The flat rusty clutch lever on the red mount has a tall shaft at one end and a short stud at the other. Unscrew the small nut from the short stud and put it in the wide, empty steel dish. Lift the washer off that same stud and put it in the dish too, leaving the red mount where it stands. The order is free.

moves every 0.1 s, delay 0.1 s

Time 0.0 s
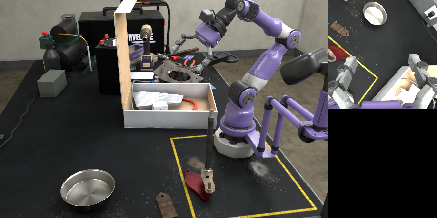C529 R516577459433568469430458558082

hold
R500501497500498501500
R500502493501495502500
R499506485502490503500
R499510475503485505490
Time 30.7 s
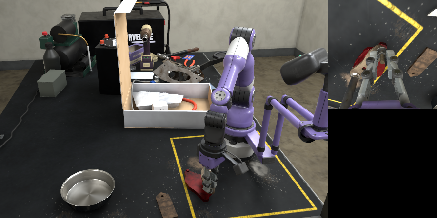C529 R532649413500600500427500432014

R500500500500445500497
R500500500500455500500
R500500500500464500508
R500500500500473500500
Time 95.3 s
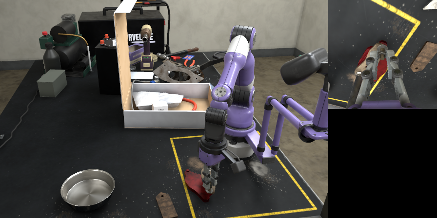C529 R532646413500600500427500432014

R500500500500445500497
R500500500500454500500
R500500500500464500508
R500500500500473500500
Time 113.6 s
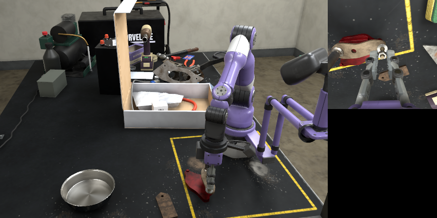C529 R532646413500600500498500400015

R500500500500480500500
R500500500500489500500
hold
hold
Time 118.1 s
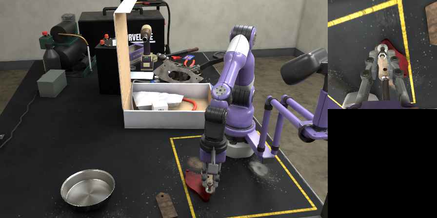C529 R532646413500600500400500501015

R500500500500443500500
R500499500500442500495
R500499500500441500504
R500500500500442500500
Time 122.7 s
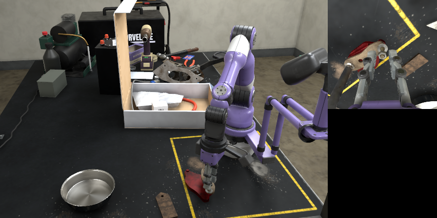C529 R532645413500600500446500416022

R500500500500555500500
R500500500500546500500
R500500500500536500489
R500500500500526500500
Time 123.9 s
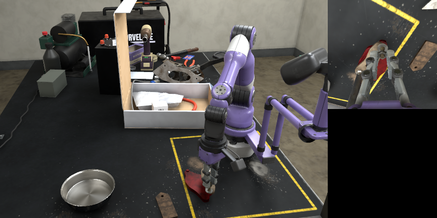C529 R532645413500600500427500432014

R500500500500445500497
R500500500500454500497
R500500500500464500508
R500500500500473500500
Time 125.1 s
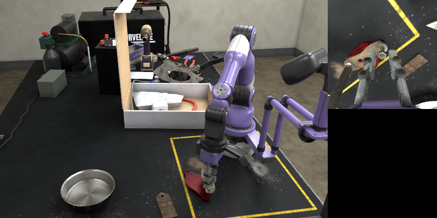C529 R532645413500600500446500416022

R500500500500554500500
R500500500500545500500
R500500500500536500489
R500500500500527500500
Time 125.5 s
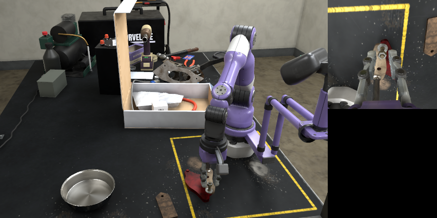C529 R532645413500600500400500492022

R500500500500516500500
R500500500500489500500
R500500500500463500500
R500500500500448500500
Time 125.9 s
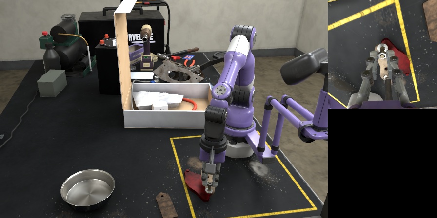C529 R532645413500600500400500508014

R500500500500443500500
R500500500500442500497
R500500500500442500497
R500500500500442500497
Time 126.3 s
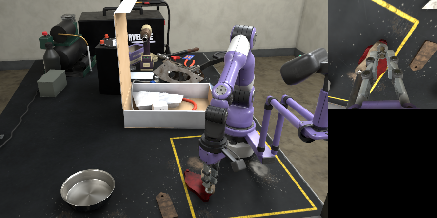C529 R532645413500600500427500432014

R500500500500445500497
R500500500500454500497
R500500500500464500508
R500500500500473500500
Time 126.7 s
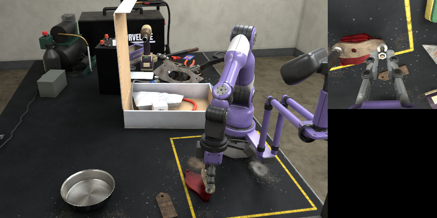C529 R532645413500600500499500400014

R500500500500484500500
R500500500500511500500
R500500500500538500500
R500500500500552499500
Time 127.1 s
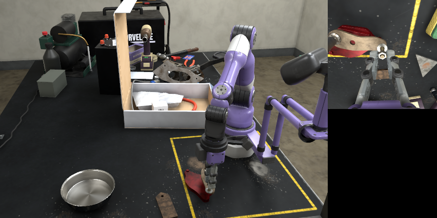C529 R532645413500600500522500402015

R500500500500556499500
R500500500500558500500
R500500500500559500500
R500500500500558500500
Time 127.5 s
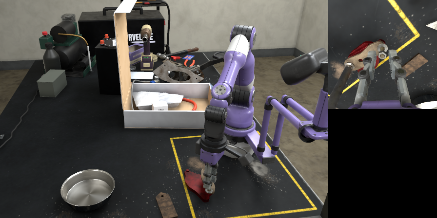C529 R532645413500600500437500423022

R500500500500555500500
R500500500500545500500
R500500500500535500489
R500500500500527500500
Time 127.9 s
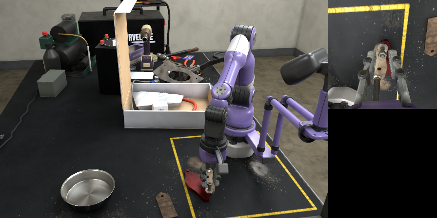C529 R532645413500600500401500485022

R500500500500516500500
R500500500500489500500
R500500500500463500500
R500500500500448500500
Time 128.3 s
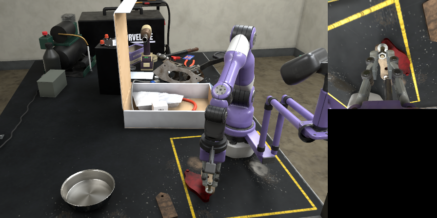C529 R532645413500600500400500509014

R500500500500443500497
R500500500500442500497
R500500500500442500497
R500500500500442500497
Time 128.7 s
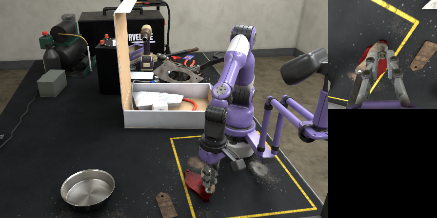C529 R532645413500600500427500432014

R500500500500445500497
R500500500500454500500
R500500500500464500508
R500500500500473500500
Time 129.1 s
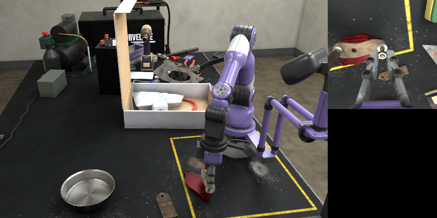C529 R532645413500600500499500400014

R500500500500481500500
R500500500500490500500
hold
hold
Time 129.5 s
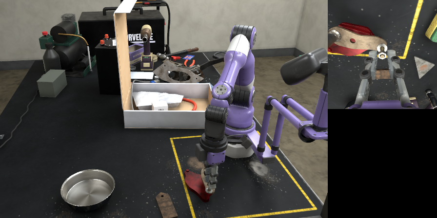C529 R532645413500600500529500404022

R500500500500500500500
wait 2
R500500500500521500500
R500500500500543500500
R500500500500553500500
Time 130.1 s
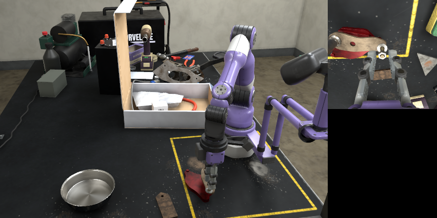C529 R532645413500600500507500400022

R500500500500557500500
R500500500500558500500
R500500500500558500500
R500500500500558500500
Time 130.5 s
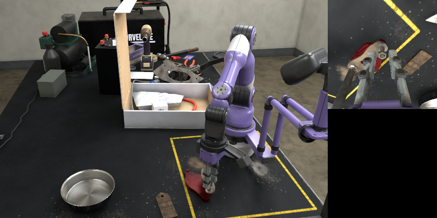C529 R532645413500600500437500422022

R500500500500555500500
R500500500500546500500
R500500500500536500489
R500500500500527500500
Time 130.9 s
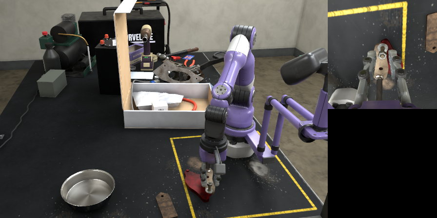C529 R532645413500600500400500498022

R500500500500516500500
R500500500500489500500
R500500500500462500500
R500500500500448500500
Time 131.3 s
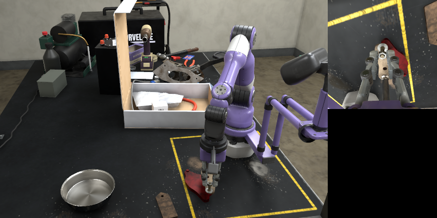C529 R532645413500600500400500500014

R500500500500444500500
R500500500500442500500
R500500500500442500497
R500500500500442500497
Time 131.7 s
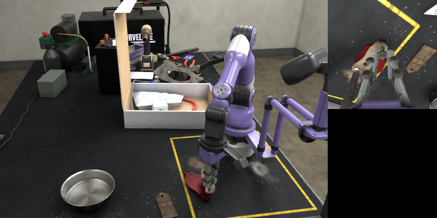C529 R532645413500600500435500424014

R500500500500445500497
R500500500500454500497
R500500500500464500508
R500500500500473500500
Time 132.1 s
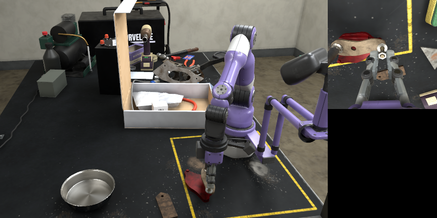C529 R532645413500600500505500400014

R500500500500484500500
R500500500500511500500
R500500500500538500500
R500500500500552499500
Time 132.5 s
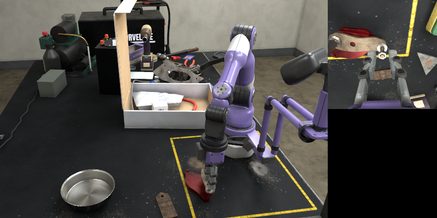C529 R532645413499600500507500400022

R500500500500556499500
R500500500500558500500
R500500500500559500500
R500500500500558500500
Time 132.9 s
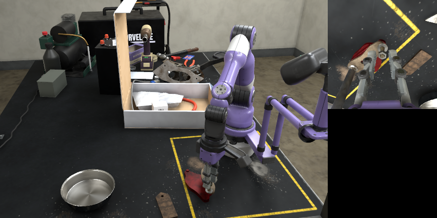C529 R532645413500600500429500430022

R500500500500555500500
R500500500500546500500
R500500500500535500489
R500500500500526500500
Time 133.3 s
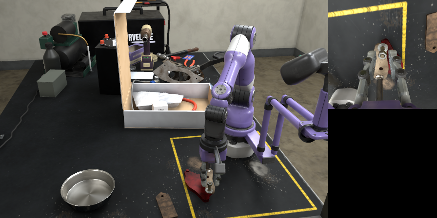C529 R532645413500600500400500498022

R500500500500516500500
R500500500500490500500
R500500500500463500500
R500500500500448500500
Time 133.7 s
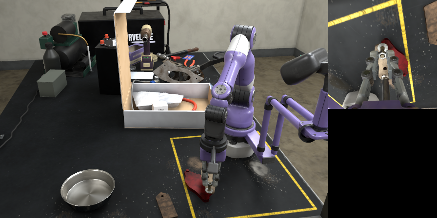C529 R532645413500600500400500509014

R500500500500443500497
R500500500500442500497
R500500500500441500497
R500500500500442500497
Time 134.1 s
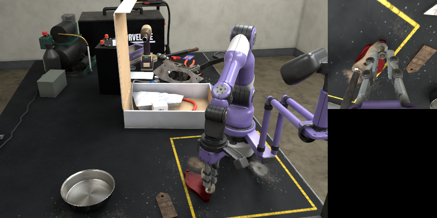C529 R532645413500600500435500424014

R500500500500445500497
R500500500500454500497
R500500500500464500508
R500500500500473500500
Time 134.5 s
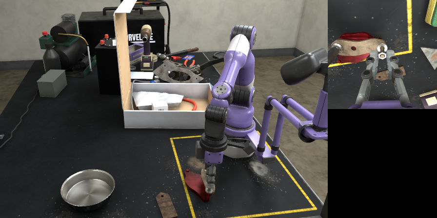C529 R532645413500600500505500400014

R500500500500484500500
R500500500500511500500
R500500500500538500500
R500500500500552500500
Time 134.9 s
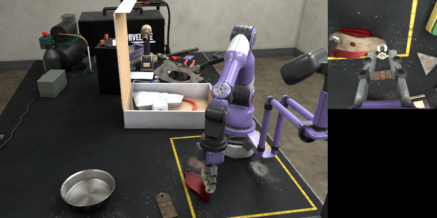C529 R532645413500600500507500400022

R500500500500557500500
R500500500500558500500
R500500500500558500500
R500500500500557500500
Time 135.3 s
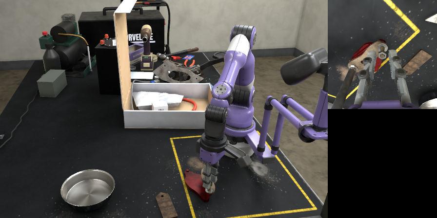C529 R532645413500600500429500430022

R500500500500555500500
R500500500500546500500
R500500500500536500489
R500500500500527500500
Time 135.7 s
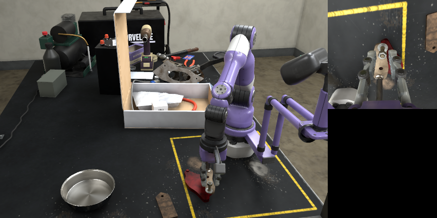C529 R532645413500600500400500498022

R500500500500516500500
R500500500500489500500
R500500500500462500500
R500500500500448500500
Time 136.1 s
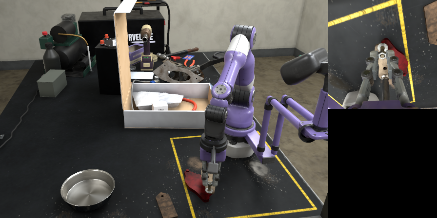C529 R532645413500600500400500500014

R500500500500443500500
R500500500500442500497
R500500500500442500497
R500500500500443500497
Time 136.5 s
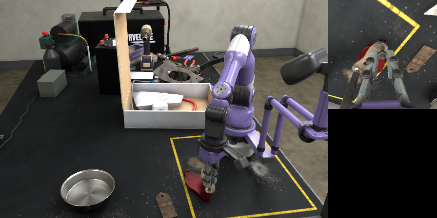C529 R532645413500600500435500424014

R500500500500445500497
R500500500500454500500
R500500500500464500508
R500500500500473500500
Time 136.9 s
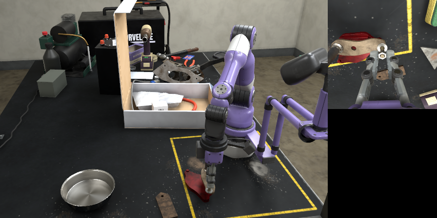C529 R532645413500600500505500400014

R500500500500481500500
R500500500500490500500
hold
hold
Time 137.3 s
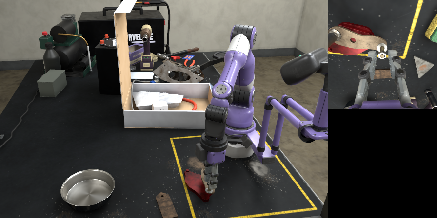C529 R532645413500600500529500404022

R500500500500500500500
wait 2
R500500500500521500500
R500500500500543500500
R500500500500553500500
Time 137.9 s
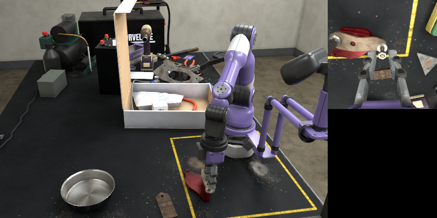C529 R532645413500600500507500400022

R500500500500557500500
R500500500500559500500
R500500500500558500500
R500500500500557500500
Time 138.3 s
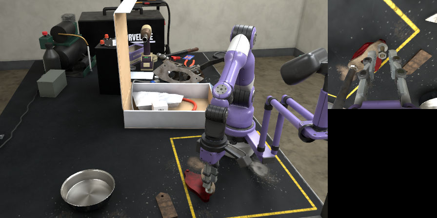C529 R532645413500600500428500430022

R500500500500555500500
R500500500500546500500
R500500500500536500489
R500500500500527500500
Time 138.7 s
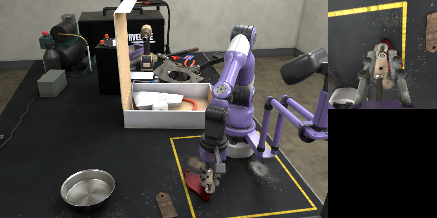C529 R532645413500600500400500498022

R500500500500516500500
R500500500500489500500
R500500500500462500500
R500500500500448500500
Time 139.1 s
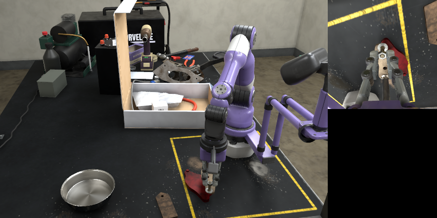C529 R532645413500600500400500500014

R500500500500443500500
R500500500500442500497
R500500500500442500497
R500500500500442500497
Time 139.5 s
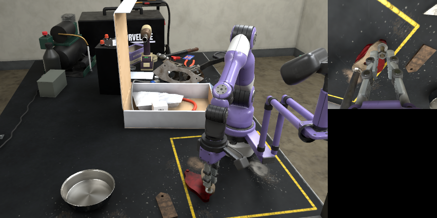C529 R532645413500600500435500424014

R500500500500445499500
R500500500500454499500
R500500500500464500510
R500500500500473500508
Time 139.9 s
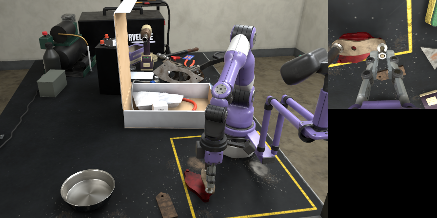C529 R532645413500600500505500400014

R500500500500484500500
R500500500500511500500
R500500500500538500500
R500500500500552500500
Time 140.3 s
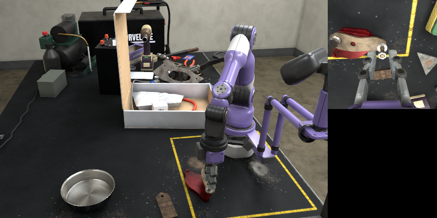C529 R532645413500600500507500400022

R500500500500557500500
R500500500500558500500
R500500500500558500500
R500500500500557500500
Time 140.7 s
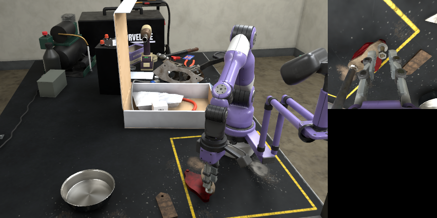C529 R532645413500600500437500423022

R500500500500555500500
R500500500500546500500
R500500500500536500489
R500500500500527500500
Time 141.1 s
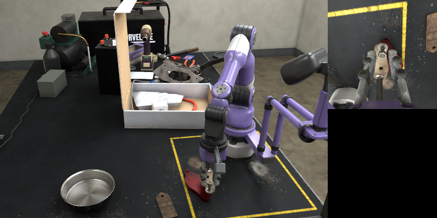C529 R532645413500600500400500498022

R500500500500516500500
R500500500500489500500
R500500500500462500500
R500500500500448500500
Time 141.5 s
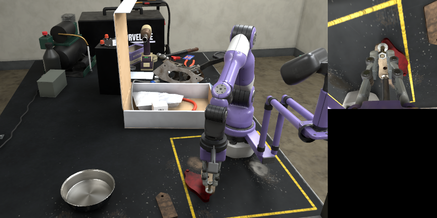C529 R532645413500600500400500509014

R500500500500443500500
R500500500500442500497
R500500500500442500497
R500500500500442500497
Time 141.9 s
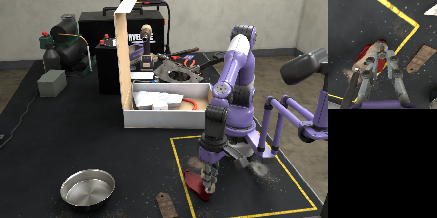C529 R532645413500600500435500424014

R500500500500445500497
R500500500500454500497
R500500500500464500508
R500500500500473500500
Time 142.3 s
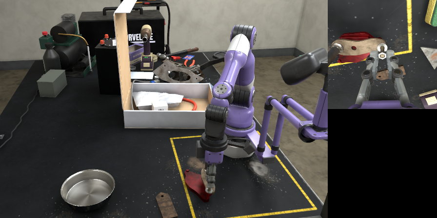C529 R532644413500600500505500400014

R500500500500484500500
R500500500500511500500
R500500500500538500500
R500500500500552500500
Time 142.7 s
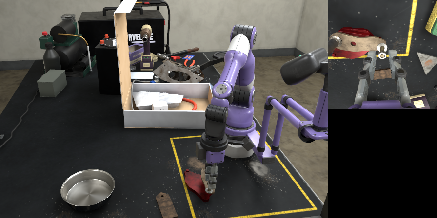C529 R532644413500600500507500400022

R500500500500557500500
R500500500500558500500
R500500500500558500500
R500500500500557500500
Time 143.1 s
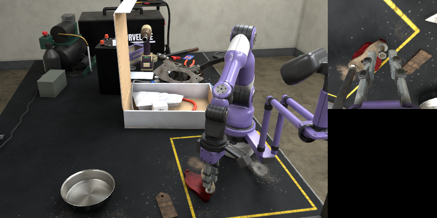C529 R532644413500600500437500423022

R500500500500555500500
R500500500500546500500
R500500500500536500489
R500500500500527500500
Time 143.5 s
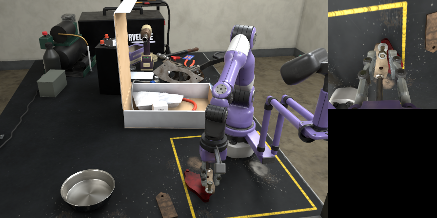C529 R532644413500600500400500498022

R500500500500516500500
R500500500500489500500
R500500500500462500500
R500500500500448500500
